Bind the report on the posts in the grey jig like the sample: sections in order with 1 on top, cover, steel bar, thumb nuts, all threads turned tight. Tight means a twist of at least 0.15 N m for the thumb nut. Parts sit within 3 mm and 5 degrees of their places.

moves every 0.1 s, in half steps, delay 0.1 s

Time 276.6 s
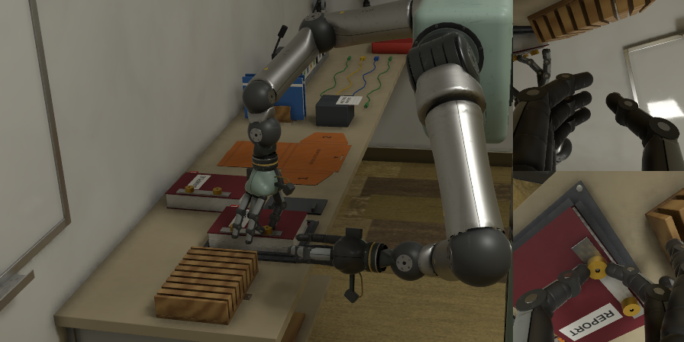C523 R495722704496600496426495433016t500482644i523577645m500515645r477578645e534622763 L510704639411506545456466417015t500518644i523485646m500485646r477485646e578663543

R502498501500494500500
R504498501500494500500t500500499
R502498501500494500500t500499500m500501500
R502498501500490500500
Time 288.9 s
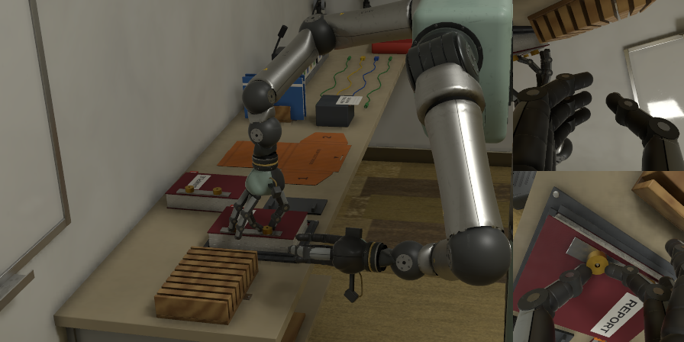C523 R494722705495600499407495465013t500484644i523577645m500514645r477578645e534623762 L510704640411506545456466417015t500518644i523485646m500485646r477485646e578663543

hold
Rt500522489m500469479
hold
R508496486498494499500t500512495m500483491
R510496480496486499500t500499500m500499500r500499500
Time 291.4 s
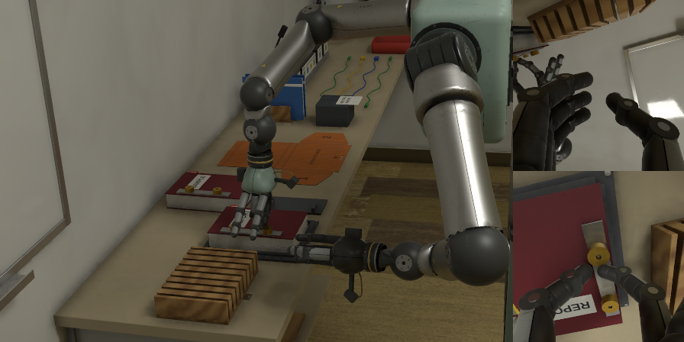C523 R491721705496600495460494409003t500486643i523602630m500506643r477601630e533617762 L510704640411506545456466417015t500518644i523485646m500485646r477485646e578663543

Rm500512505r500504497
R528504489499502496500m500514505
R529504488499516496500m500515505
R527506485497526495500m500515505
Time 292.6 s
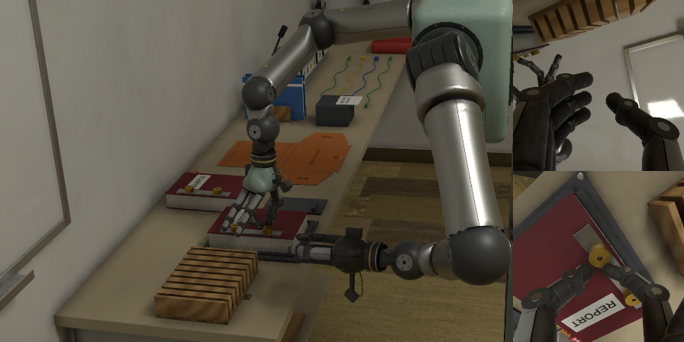C523 R493720706495600498425495435009t500485645i523602629m500512645r477603629e534621763 L510704640411506545456466417015t500518644i523485646m500485646r477485646e578663543

R512508481497506497500
Rm500505502
Rt500502499m500490497
Rm500487496
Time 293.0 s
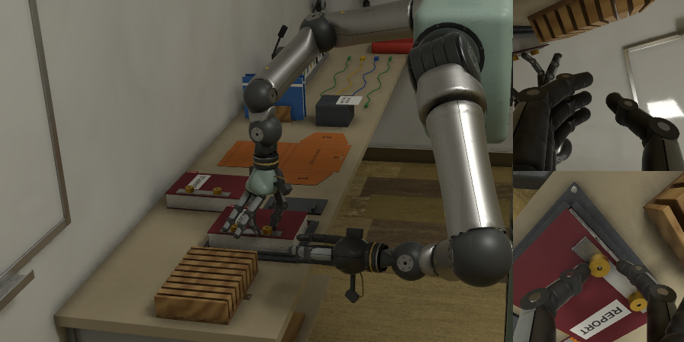C523 R495721704496600497420495441028t500482646i523602629m500528651r477603629e534622763 L511704639411506545456466417015t500518644i523485646m500485646r477485646e578663543

R501498502500500500500t500504498m500489496
Rm500493498
R502500501t500505499m500494498
Rt500505499m500493498
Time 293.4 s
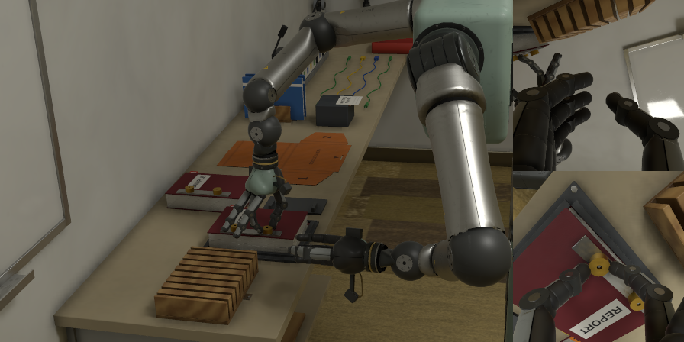C523 R495721705496600497419495441019t500482645i523602629m500519648r477603629e534622763 L510704639411506545456466417015t500518644i523485646m500485646r477485646e578663543

R502498499500496500500t500501499m500497498
R502500499498490499500t500496499m500501498
R503500497498480499500t500494498m500503497
R502500499498472499500t500494499m500504498
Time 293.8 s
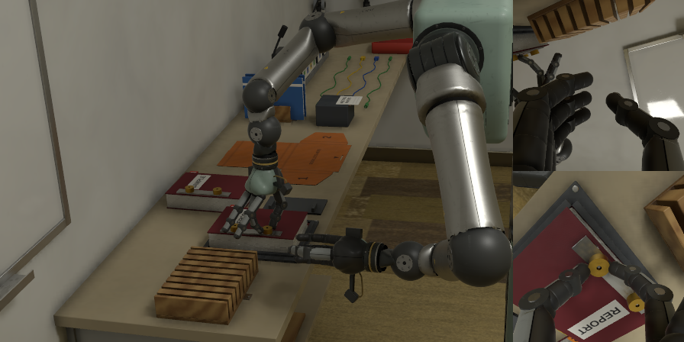C523 R495721704496600497422495438020t500481645i523602629m500519647r477603629e534622763 L510704639411506545456466417015t500518644i523485646m500485646r477485646e578663543

R502498501499454502500t500498499m500501499
R501498502499426502500t500498501m500502501
R502498501499420502500
R501498502499452502500
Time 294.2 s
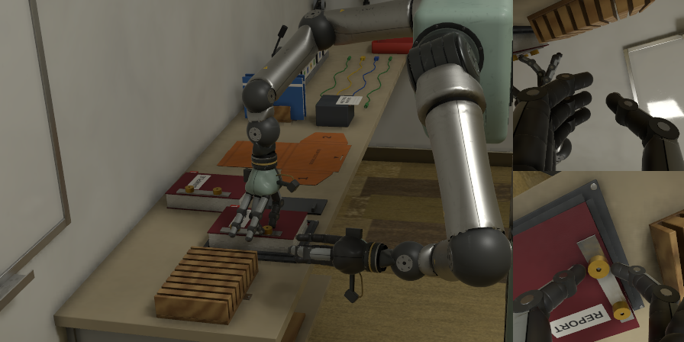C523 R495721704498600495449495414027t500477644i523602629m500521645r477603629e534620762 L510704639411506545456466417015t500518644i523485646m500485646r477485646e578663543

hold
hold
hold
R504500501t500503500m500498500
Rt500505500m500496501
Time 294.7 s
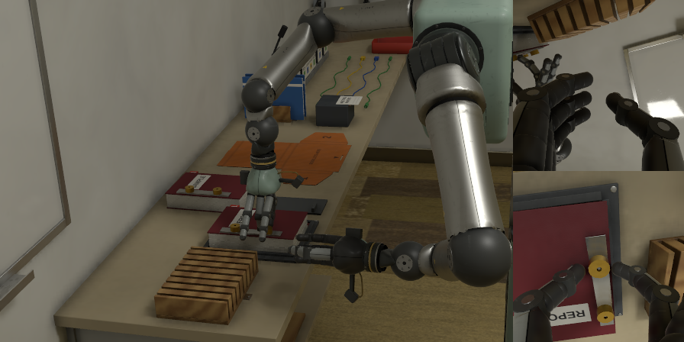C523 R495721704499600494468494405029t500476645i523602629m500522646r477603629e534619762 L510704639411506545456466417015t500518644i523485646m500485646r477485646e578663543

R502500499t500505500
Rt500505500m500495500
Rt500505500m500494500
Rt500509496i500498502m500485494r500499501
Rt500521490i500495504m500469484r500496504
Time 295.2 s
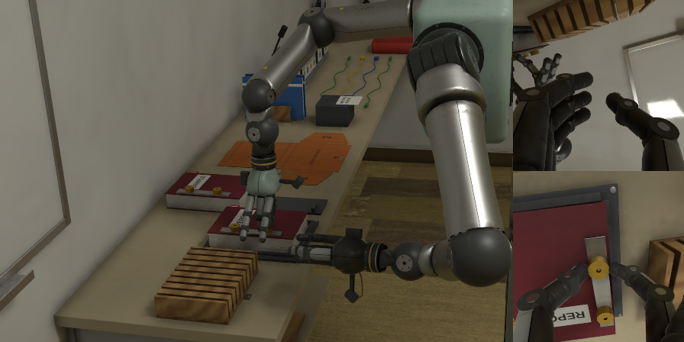C523 R495722704499600494468494405020t500480645i523602629m500518647r477603629e533619762 L510704639411506545456466417015t500518644i523485646m500485646r477485646e578663543

Rt500528485i500494505m500460474r500493506
Rt500526487i500494505m500462477r500493506
Rt500527486i500494505m500460476r500494505
R504496501500506500500t500528485i500494505m500459474r500494505e495494494
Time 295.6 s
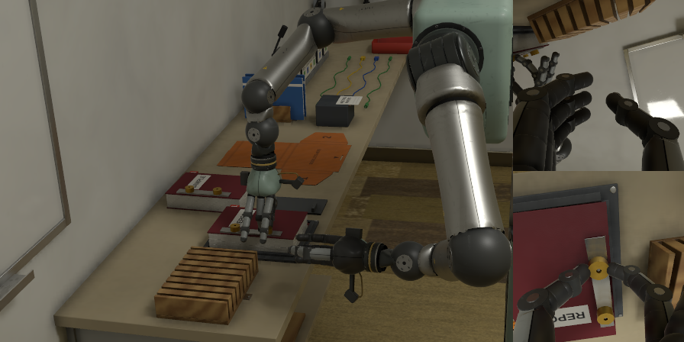C523 R495722704499600494468494406016t500482644i523597633m500516646r477597634e533619762 L510704639411506545456466417015t500518644i523485646m500485646r477485646e578663543

R504496501500520500500i500493505r500494505
R502496501500530500500i500493504r500495504
R502496501500534500500i500494504
R502496501500532500500i500494504r500498501
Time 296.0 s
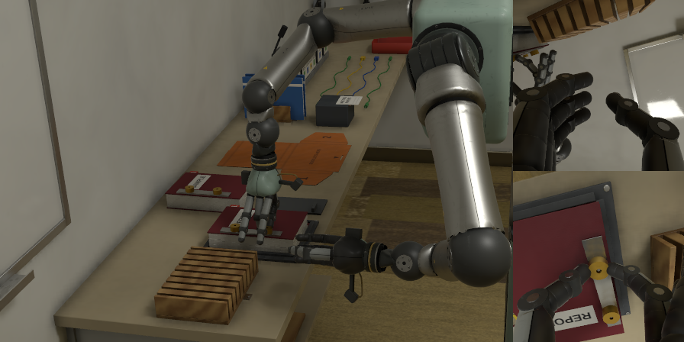C523 R495722704498600495456494411016t500483644i523590639m500516646r477591639e534619762 L510704639411506545456466417015t500518644i523485646m500485646r477485646e578663543

R502496501500528500500i500493504
R502496501500526500500i500496502r500499501
R502496501500528500500r500497502
R502496501500524500500i500499500
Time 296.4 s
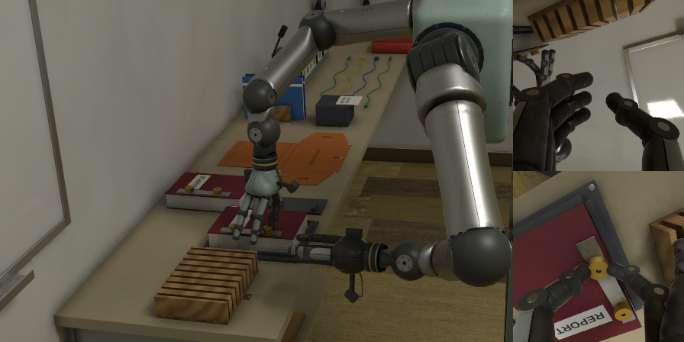C523 R495722704497600495438495422016t500483644i523582644m500516646r477589640e534621763 L510704639411506545456466417015t500518644i523485646m500485646r477485646e578663543

R502496501500518500500i500498501r500499501
R502498501500496500500
Ri500497501
Rr500501499
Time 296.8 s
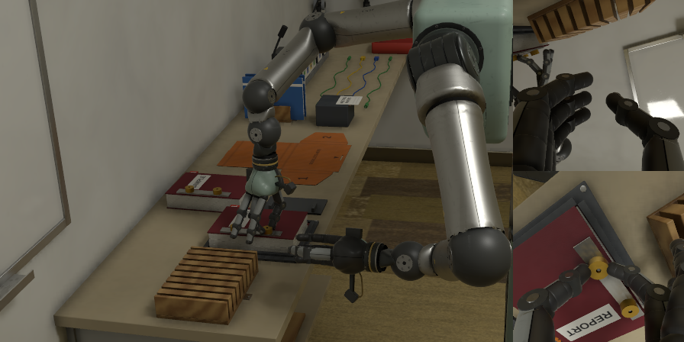C523 R495722704497600496432495427016t500483644i523581644m500516646r477587641e534622763 L510704639411506545456466417015t500518644i523485646m500485646r477485646e578663543

hold
hold
R502496501500506500500i500499500r500498501
R502496501500510500500
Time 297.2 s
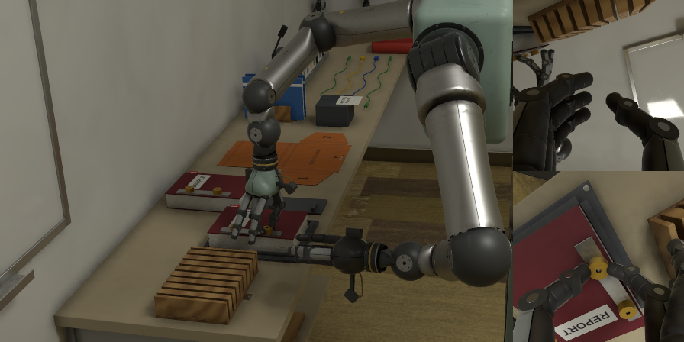C523 R495722704497600496433495426016t500483644i523578645m500516646r477587641e534622763 L510704639411506545456466417015t500518644i523485646m500485646r477485646e578663543

R502496501500512500500r500496502
R502496501500510500500
hold
Rm500458473r500497501
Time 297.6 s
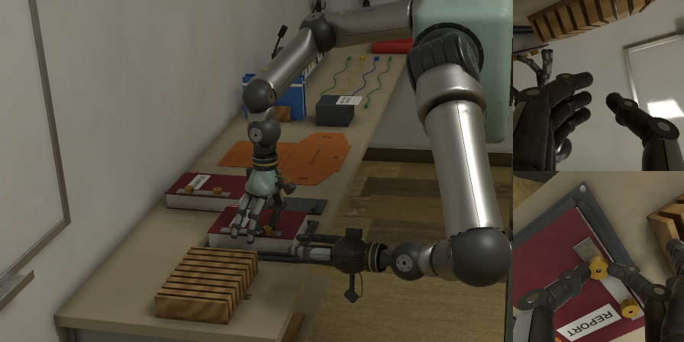C523 R495722704497600496429495429016t500483644i523577645m500516646r477585642e534622763 L510704639411506545456466417015t500518644i523485646m500485646r477485646e578663543

R502496501499504502500
Rr500496502
hold
hold
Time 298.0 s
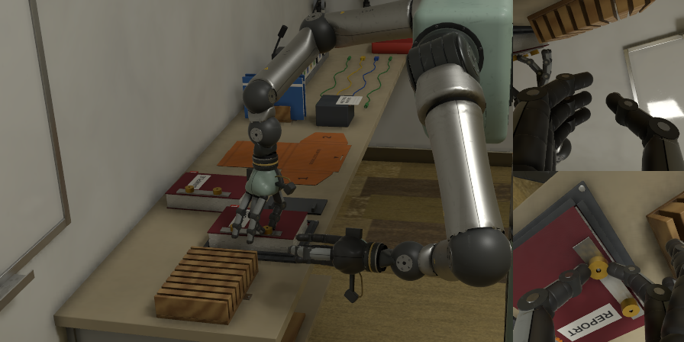C523 R495722704496600496429494430016t500483644i523577645m500516646r477581644e535622763 L510704639411506545456466417015t500518644i523485646m500485646r477485646e578663543

hold
hold
R502494501
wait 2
R502494501500494500500t500522490m500467482r500499500
R502494501502482501500t500508498m500488496
R502494501501474502500t500499500m500500501r500501500
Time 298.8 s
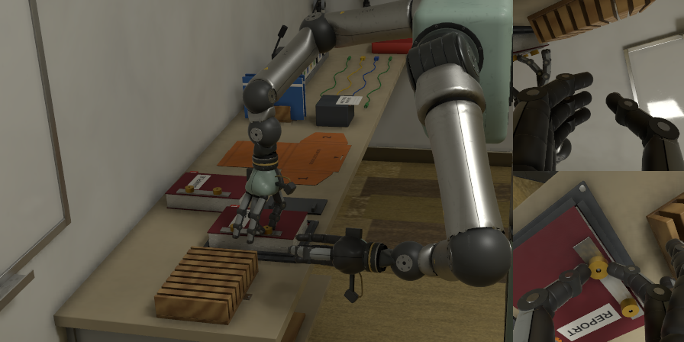C523 R495722704497600496430494428016t500483644i523577645m500516646r477579645e534622763 L510704639411506545456466417015t500518644i523485646m500485646r477485646e578663543

R502494501499468502500m500501500r500501500
R502494501500460500500t500500499
R499494502500456500500t500500499m500501499
R491494504500462500500t500498499i500502499m500503499r500501499
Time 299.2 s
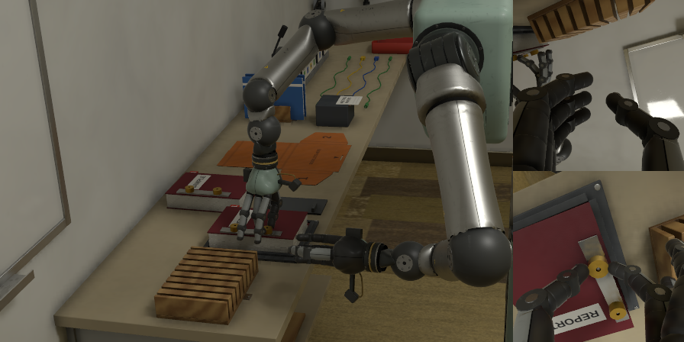C523 R495721704497600495450495413020t500480645i523577645m500518647r477579645e534620763 L510704639411506545456466417015t500518644i523485646m500485646r477485646e578663543

R476494510500472500500t500494500i500509496m500506500r500508495e493482490
R451496517500484500500t500493500i500516491r500513492e486484477
R429496523500494500500t500497501m500502500r500514492
R431500522500488500500t500499501i500513491m500501500r500513491
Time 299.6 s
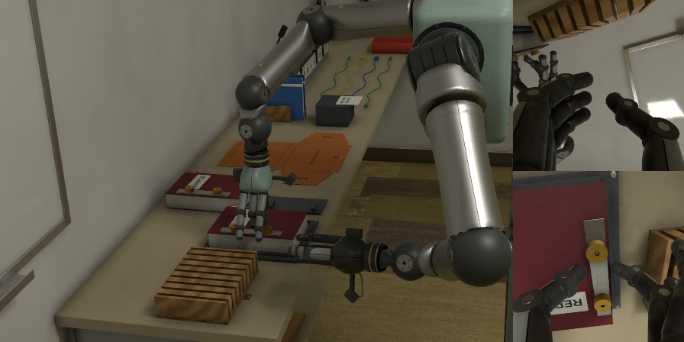C523 R488720706498600495470495405028t500476644i523585642m500522647r477585641e532617760 L510704639411506545456466417015t500518644i523485646m500485646r477485646e578663543

R444502519499478502500i500513491m500499500r500513490
R469504512501472502500t500502500i500509493m500496499r500509493
R488504507501474502500t500506498i500502499m500489497r500502498
R497502503499484502500t500501500i500502498m500499500r500502498
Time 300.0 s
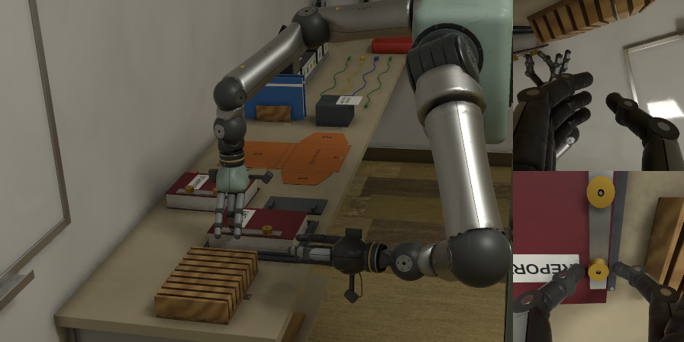C523 R476721709499600495484495401029t500475645i523600631m500522646r477600631e529616753 L510704639411506545456466417015t500518644i523485646m500485646r477485646e578663543

Rm500503501
R503498503
hold
hold
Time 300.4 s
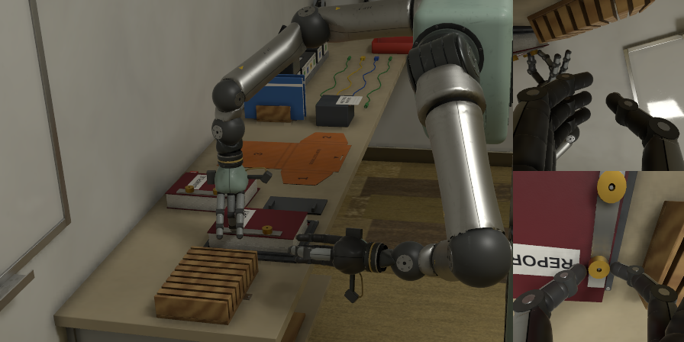C523 R476721710499600495492494401027t500477645i523602629m500521646r477602629e529616753 L510704639411506545456466417015t500518644i523485646m500485646r477485646e578663543

hold
hold
R504500501
hold
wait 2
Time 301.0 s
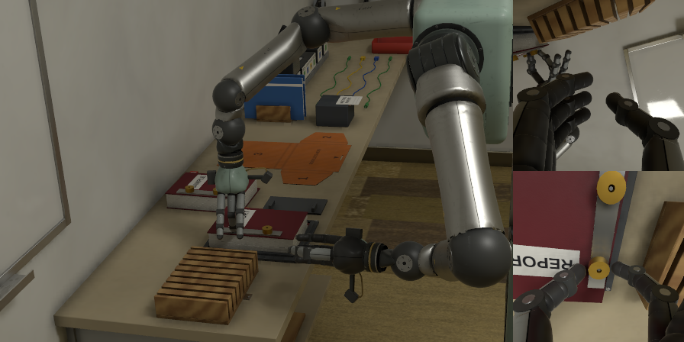C523 R476721710499600495491495401028t500477645i523602629m500522647r477602629e529616753 L510704639411506545456466417015t500518644i523485646m500485646r477485646e578663543

R502500501t500503500m500496500
Rt500505500m500495500
Rm500495500
R502498501500502500500t500505500m500495500
R502498501500516500500t500505498i500500501m500492497
